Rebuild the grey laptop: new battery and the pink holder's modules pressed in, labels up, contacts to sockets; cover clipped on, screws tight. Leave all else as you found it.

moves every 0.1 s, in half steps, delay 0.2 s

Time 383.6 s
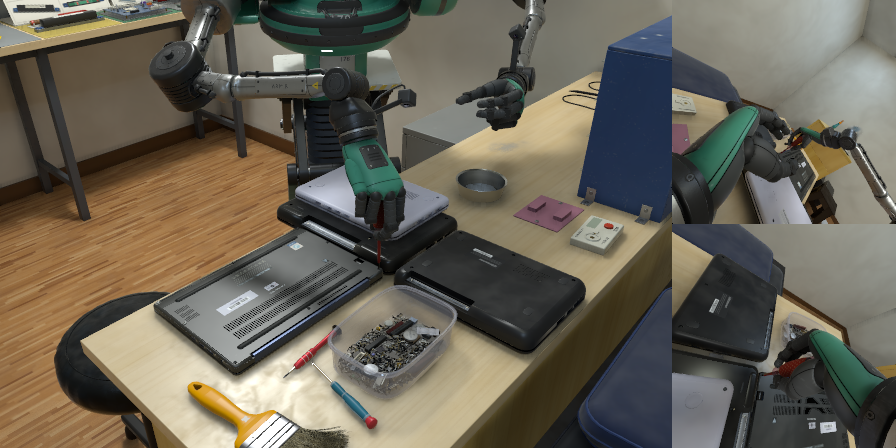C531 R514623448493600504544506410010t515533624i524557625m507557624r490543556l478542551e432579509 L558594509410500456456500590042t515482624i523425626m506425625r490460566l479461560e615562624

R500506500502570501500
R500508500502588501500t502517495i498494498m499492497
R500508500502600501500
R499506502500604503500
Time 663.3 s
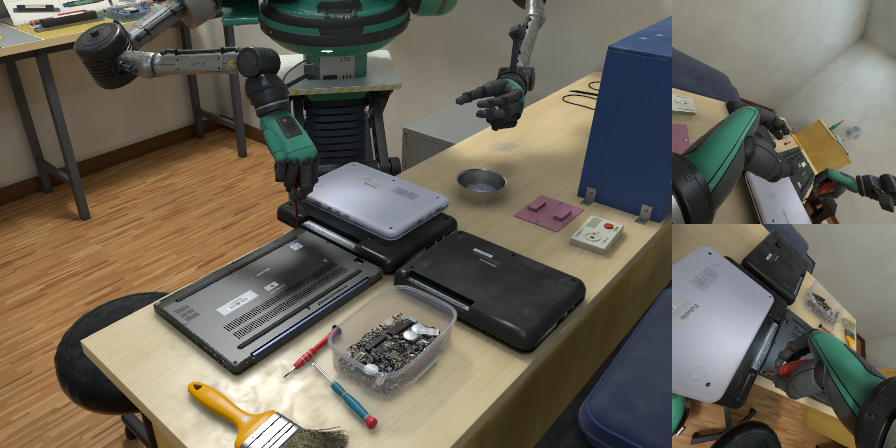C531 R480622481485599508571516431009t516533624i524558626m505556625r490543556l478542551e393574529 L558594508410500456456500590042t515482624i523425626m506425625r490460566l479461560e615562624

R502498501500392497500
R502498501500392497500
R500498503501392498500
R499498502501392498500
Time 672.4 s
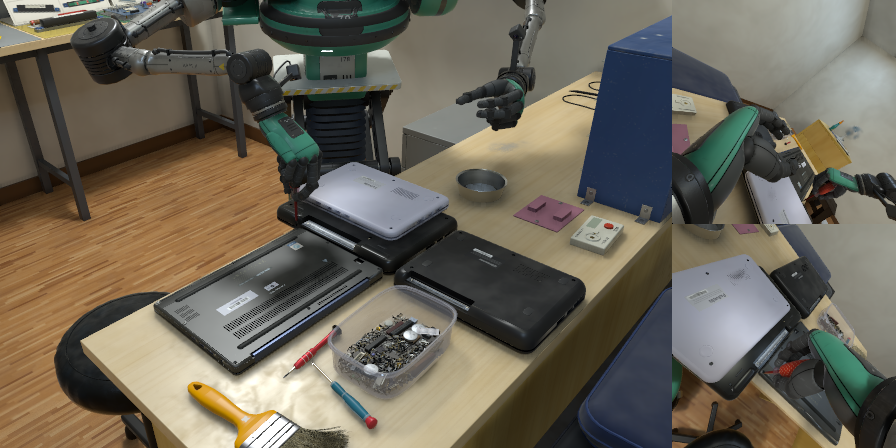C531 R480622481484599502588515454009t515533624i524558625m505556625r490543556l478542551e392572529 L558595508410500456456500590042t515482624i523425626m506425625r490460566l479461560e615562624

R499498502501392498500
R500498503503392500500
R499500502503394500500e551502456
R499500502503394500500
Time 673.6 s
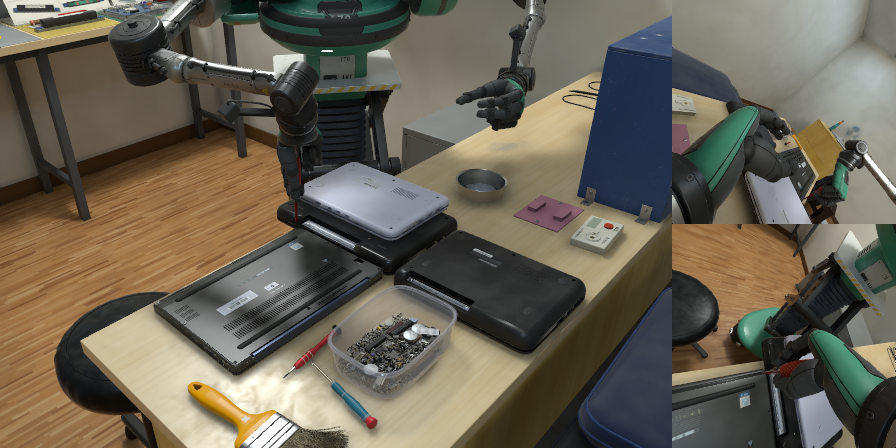C531 R480623481507599488484513598009t515533624i524558625m505556625r490543556l478542551e416567509 L558595508410500456456500590042t515482624i523425626m506425625r490460566l479461560e615562624

hold
R500504500500500500500
R500508500
hold
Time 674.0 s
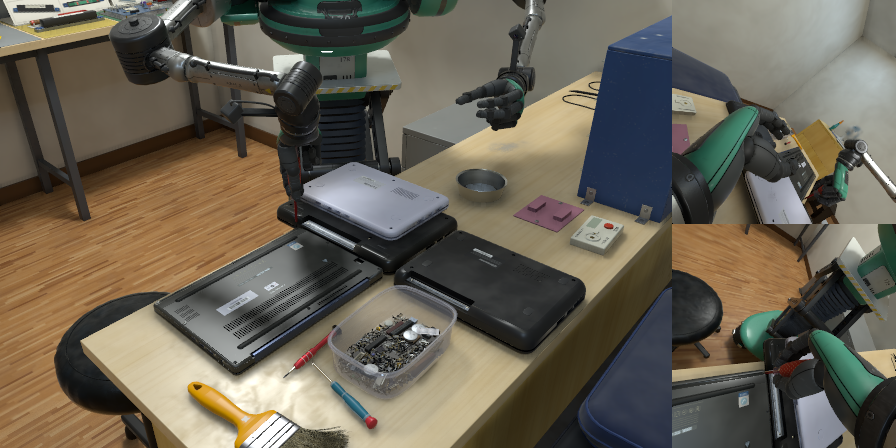C531 R480623481506599488483513598009t515533624i524558625m505556625r490543556l478542551e417566508 L558594508410500456456500590042t515482624i523425626m506425625r490460566l479461560e615562624

hold
hold
R502500501
R503500503
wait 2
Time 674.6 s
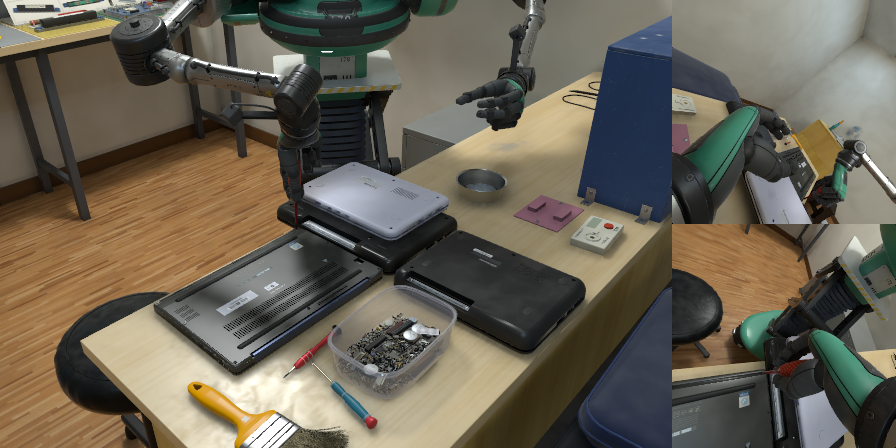C531 R480624481506599488483513598009t515533624i524558625m505556625r490543556l478542551e417567508 L558595508410500456456500590042t515482624i523425626m506425625r490460566l479461560e615562624

hold
R500500500500508500500
R500502500500522500500
R500504500500536500500
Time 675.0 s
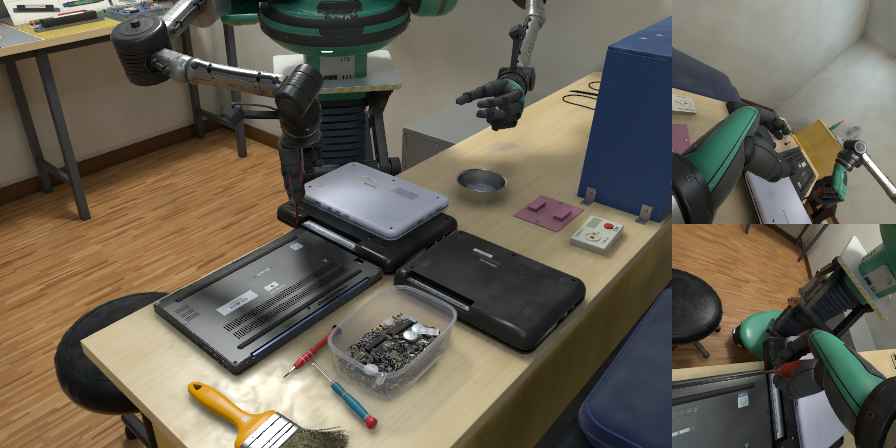C531 R480624481506599488483513598009t515533624i524558625m505556625r490543556l478542551e417567508 L558595508410500456456500590042t515482624i523425626m506425625r490460566l479461560e615562624

R501504498500548500500
R501504498500564500500
R501504498500580500500
R500504500500588500500
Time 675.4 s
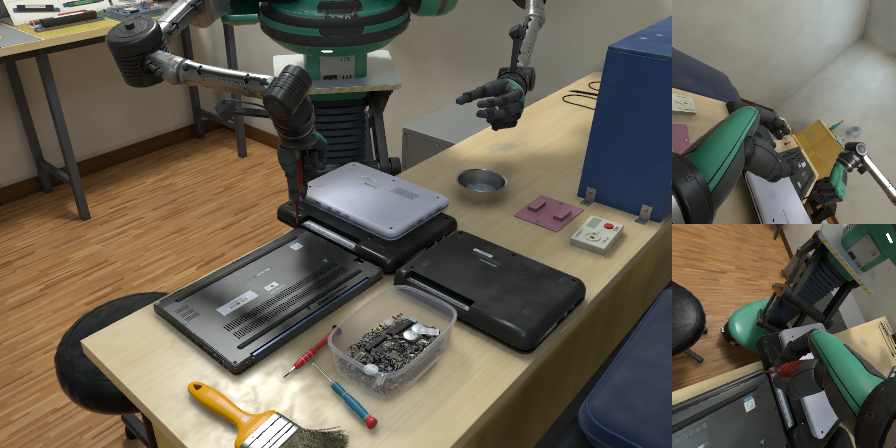C531 R480624481502599487512513598009t515533624i524558625m505556625r490543556l478542551e414568510 L558594509410500456456500590042t515482624i523425626m506425625r490460566l479461560e615562624

R500504500498586499500
R500504500498576499500
R500502500500564500500
R500502500501544498500
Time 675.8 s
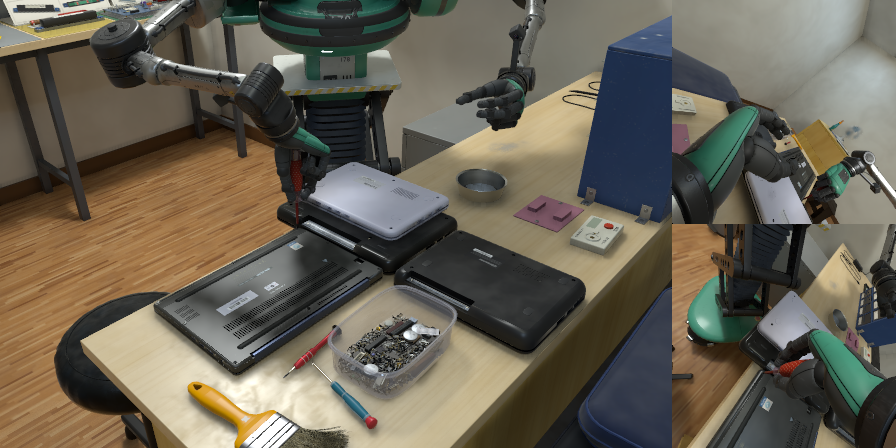C531 R480624481494599487566514574009t515533624i524558625m505556625r490543556l478542551e406570516 L558595509410500456456500590042t515482624i523425626m506425625r490460566l479461560e615562624

R500504500501520498500
hold
hold
R500502500500508500500
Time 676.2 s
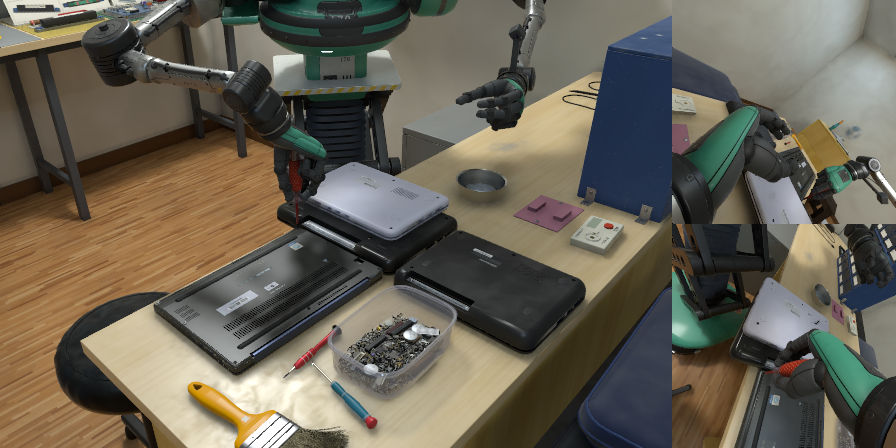C531 R480624481491599489583513554009t515533624i524558625m505556625r490543556l478542551e401570520 L558594509410500456456500590042t515482624i523425626m506425625r490460566l479461560e615562624

R498504499500522500500
R498504499500538500500
R498504499500552500500
R497504497500566500500
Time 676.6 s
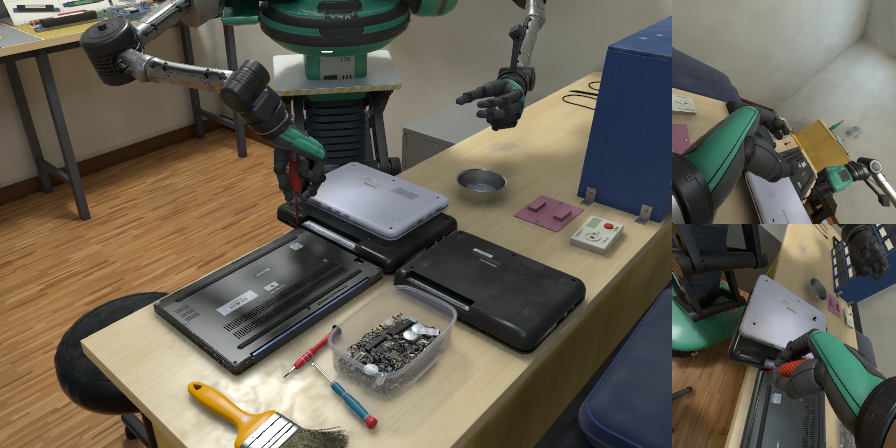C531 R480624481490599490588513545009t515533624i524558625m505556625r490543556l478542551e399570520 L558595509410500456456500590042t515482624i523425626m506425625r490460566l479461560e615562624

R497504497500578500500
R498504496500584500500
R500504497500584500500
R498504499500576500500
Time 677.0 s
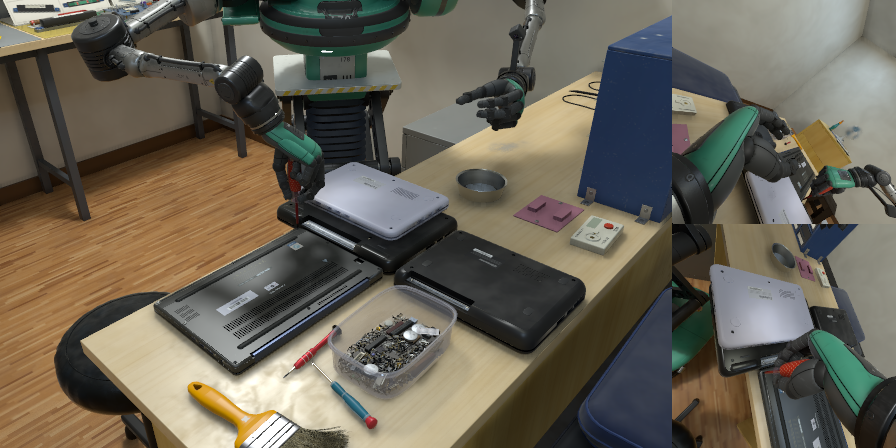C531 R480624480486599496599514497009t515533624i524558625m505556625r490543556l478542551e394570525 L558594509410500456456500590042t515482624i523425626m506425625r490460566l479461560e615562624

R498504499500564500500
R498504499500544500500
hold
R500504500499506502500
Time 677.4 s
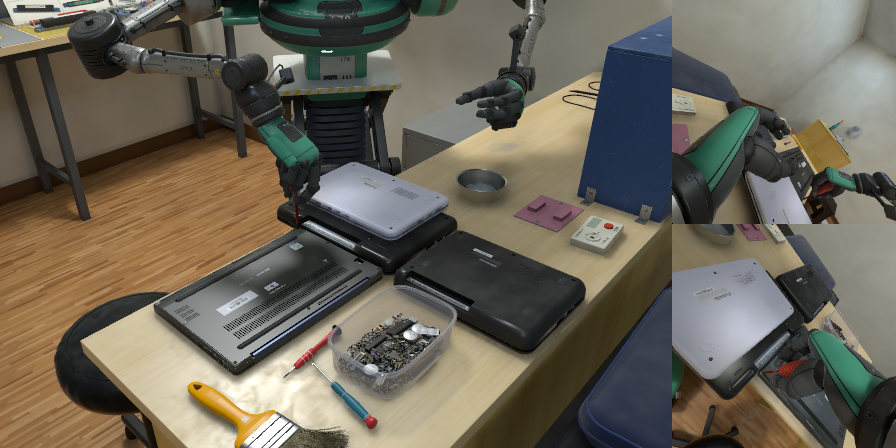C531 R480624480487599504585513450009t515533624i524558625m505556625r490543556l478542551e391570529 L558594509410500456456500590042t515482624i523425626m506425625r490460566l479461560e615562624

hold
hold
hold
R499504502500506500500
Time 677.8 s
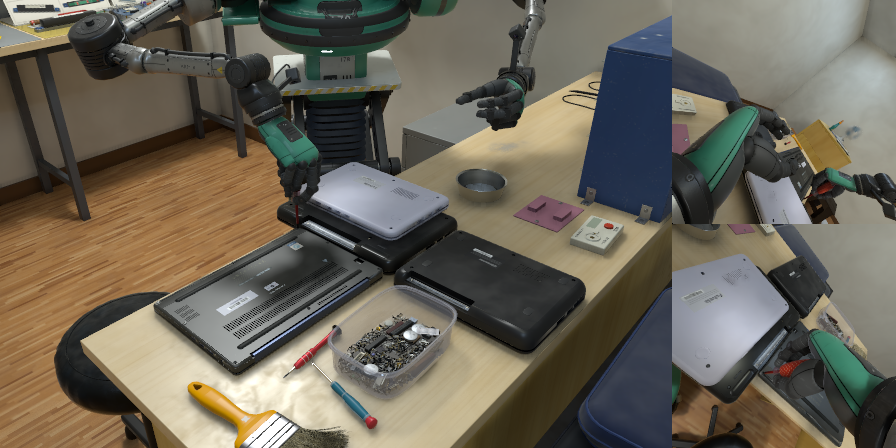C531 R480624480486599504582514445009t515533624i524558625m505556625r490543556l478542551e391570529 L558594509410500456456500590042t515482624i523425626m506425625r490460566l479461560e615562624

R497504500500520500500
R497504500500538500500
R497504500500552500500
R497506500500564500500
R497506500502574501500
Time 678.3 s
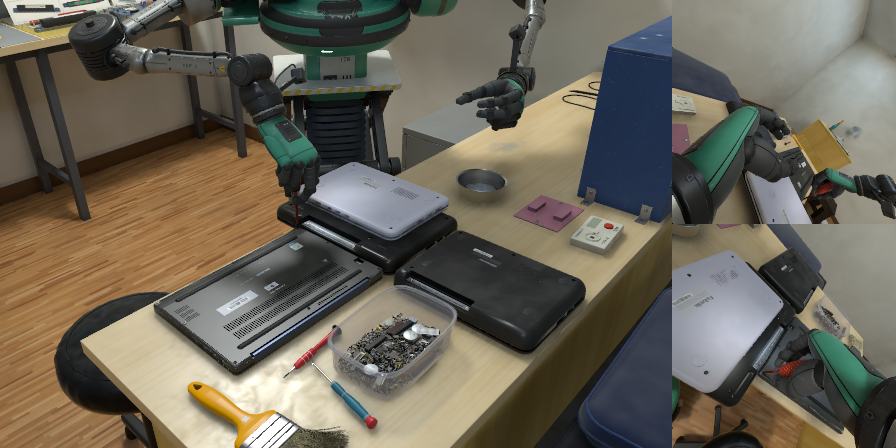C531 R480624480487599506574513434009t515533624i524558625m505556625r490543556l478542551e391571529 L558594509410500456456500590042t515482624i523425626m506425625r490460566l479461560e615562624

R497504500502582501500
R497504500500586500500
R497504500500578500500
R499504502502564501500
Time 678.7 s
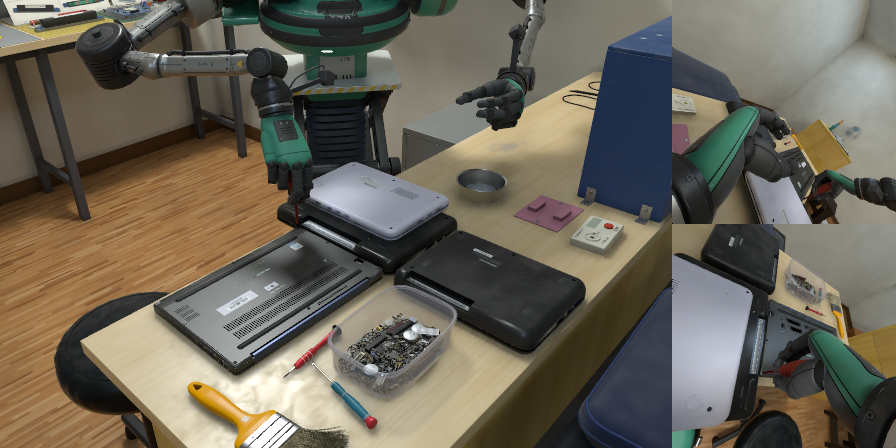C531 R479624480492599512531514406009t515533624i524558625m505556625r490543556l478542551e395575527 L558594509410500456456500590042t515482624i523425626m506425625r490460566l479461560e615562624

R499504502500544503500
R499504502499522502500
hold
hold
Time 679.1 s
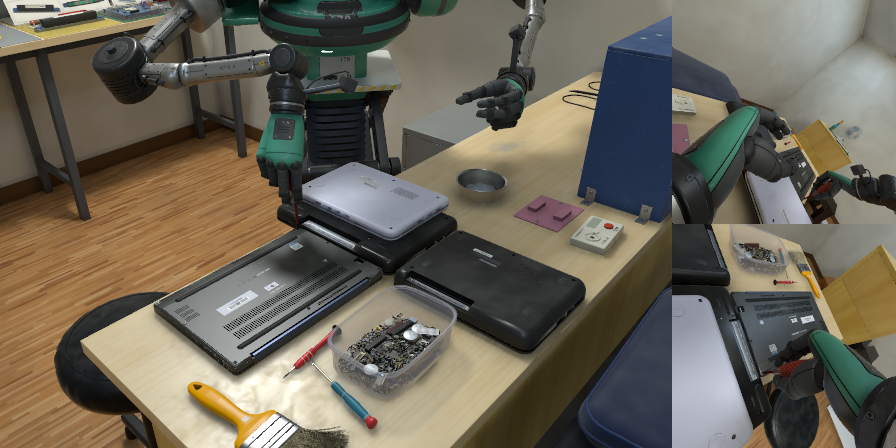C531 R479624480498599514486513402009t515533624i524558625m505556625r490543556l478542551e402581524 L558594509410500456456500590042t515482624i523425626m506425625r490460566l479461560e615562624

R500496500
R500490500502492501500
R503490500502456501500
R503494500502418501500e455464520
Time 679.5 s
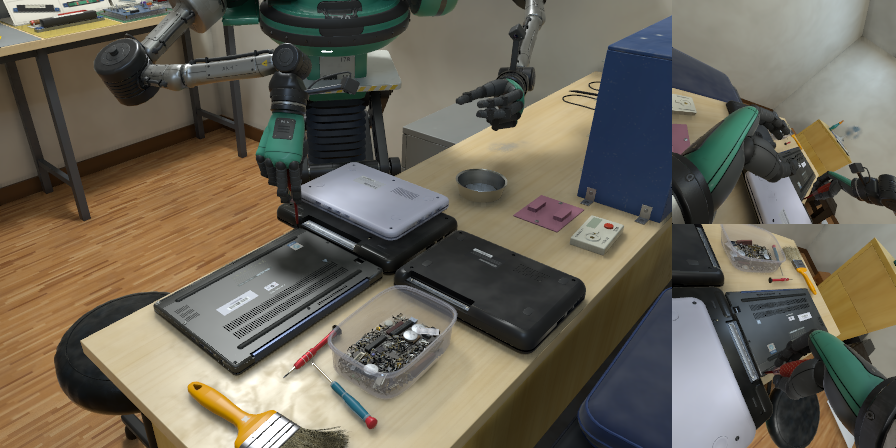C531 R479624481499599513483513402009t515533624i524558625m505556625r490543556l478542551e402581524 L558594509410500456456500590042t515482624i523425626m506425625r490460566l479461560e615562624

R502498501500398500500
R503498503500394497500
R503500503500392497500
R503498500498392499500
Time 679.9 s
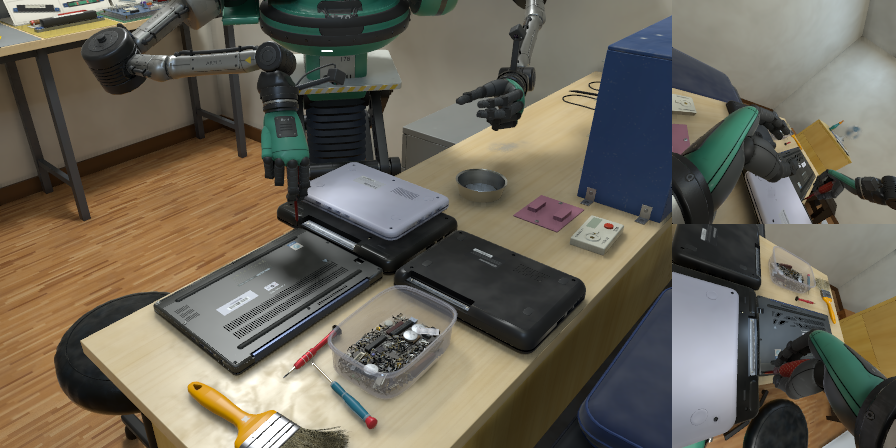C531 R479622480491599512531515406009t515533624i524558625m505556625r490543556l478542551e395575527 L558594509410500456456500590042t515482624i523425626m506425625r490460566l479461560e615562624

R503498500500394500500
R503498503501394498500
R503498503501392498500
R502498501500392497500
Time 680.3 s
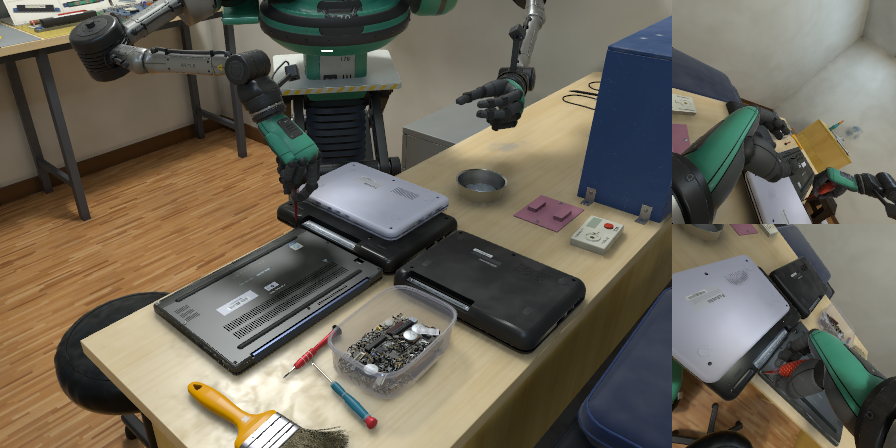C531 R480623481485599503588515454009t515533624i524558625m505556625r490543556l478542551e391571529 L558594508410500456456500590042t515482624i523425626m506425625r490460566l479461560e615562624

R503498503501392498500e539502462
R502498504501394498500
R500498503501394498500
R499498502500394500500
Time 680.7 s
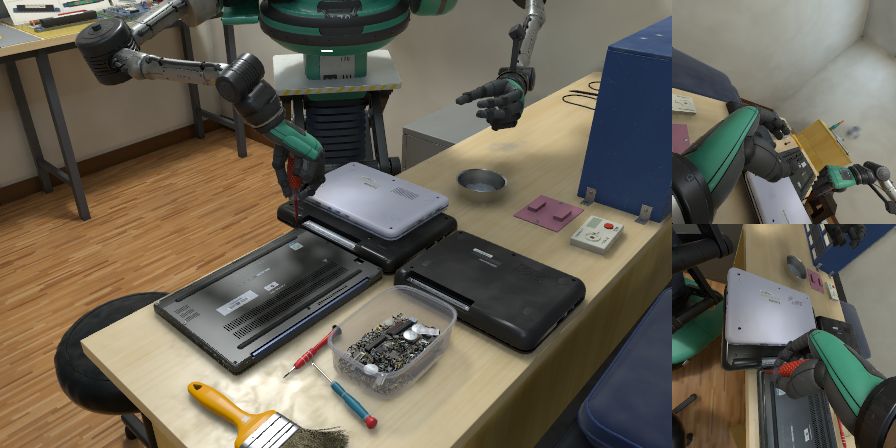C531 R480623481488599492595514529009t515533624i524558625m505556625r490543556l478542551e397571523 L558594508410500456456500590042t515482624i523425626m506425625r490460566l479461560e615562624

R499500502500392500500
R499500502502392501500e560490461
R499500502502394501500
R497500500500402500500e545470467
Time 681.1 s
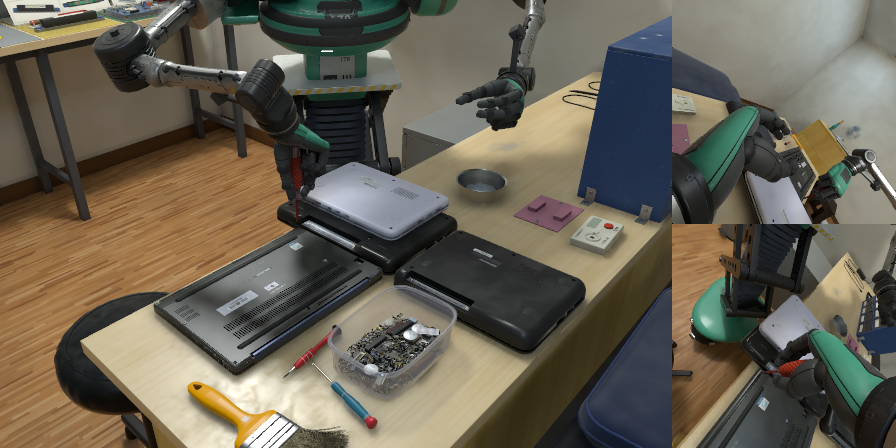C531 R480622481498599486547513587009t515533624i524558625m505556625r490543556l478542551e408572515 L558594508410500456456500590042t515482624i523425626m506425625r490460566l479461560e615562624

R497502500499436502500
R498500499500476503500
hold
hold
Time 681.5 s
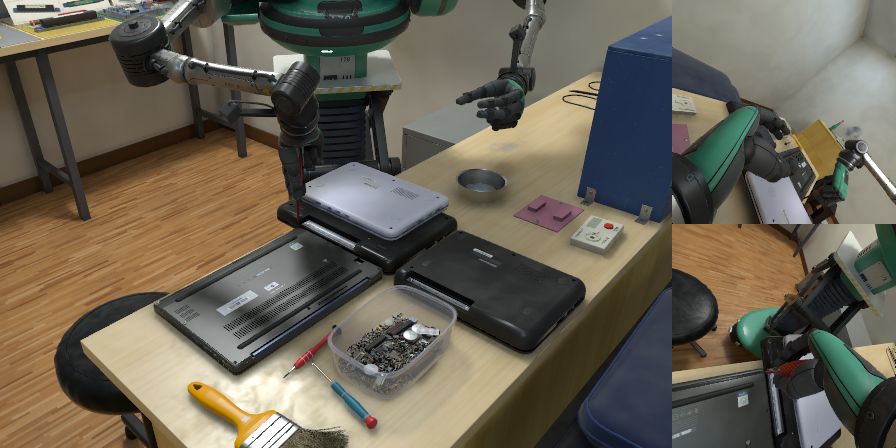C531 R480623481507599488485513598009t515533624i524558625m505556625r490543556l478542551e417567509 L558595508410500456456500590042t515482624i523425626m506425625r490460566l479461560e615562624

R497500500
R496502502
R496504502
R499506502
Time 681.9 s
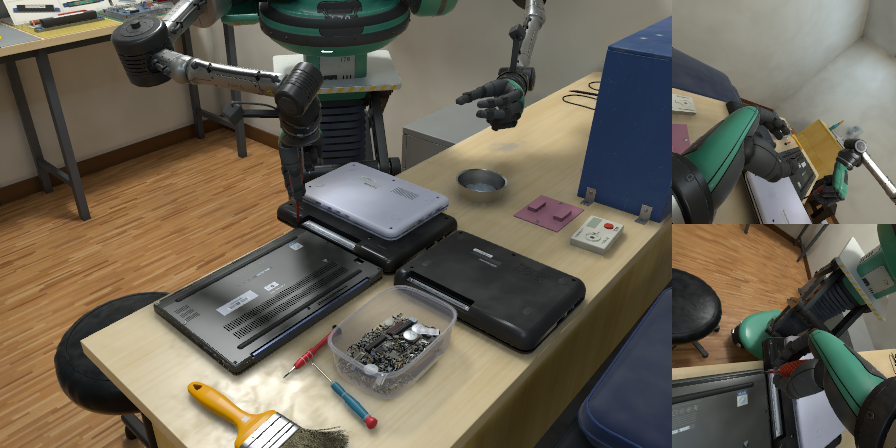C531 R480623481507599488483513598009t515533624i524558625m505556625r490543556l478542551e417567508 L558595508410500456456500590042t515482624i523425626m506425625r490460566l479461560e615562624

hold
hold
hold
hold
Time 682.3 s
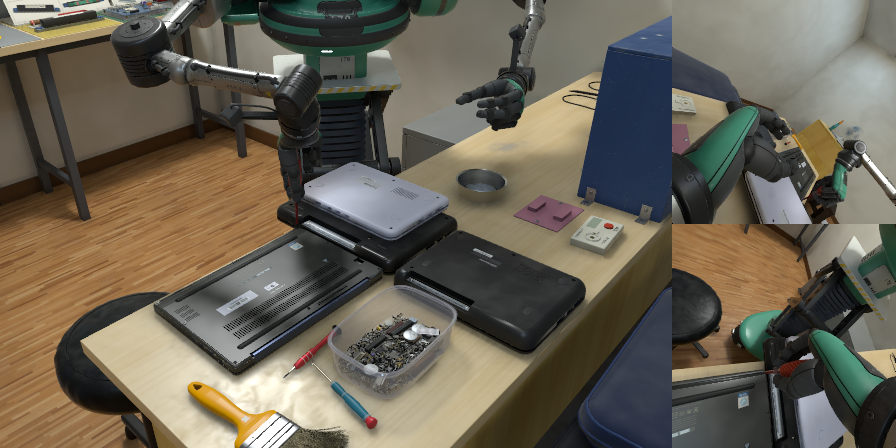C531 R480624481507599488483513598009t515533624i524558625m505556625r490543556l478542551e417568509 L558595509410500456456500590042t515482624i523425626m506425625r490460566l479461560e615562624

R498500499
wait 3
R500498500
R501496498
hold
hold
R500500500
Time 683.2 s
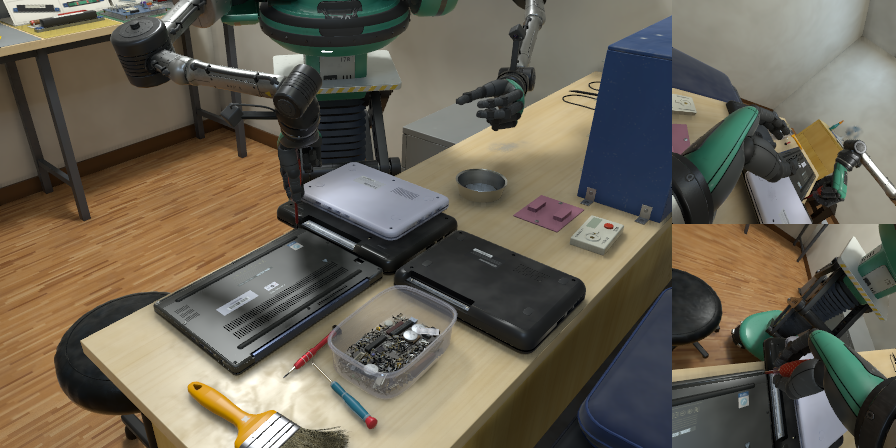C531 R480624481507599488483513598009t515533624i524558625m505556625r490543556l478542551e417568509 L558595508410500456456500590042t515482624i523425626m506425625r490460566l479461560e615562624

R500502500
hold
hold
hold
hold
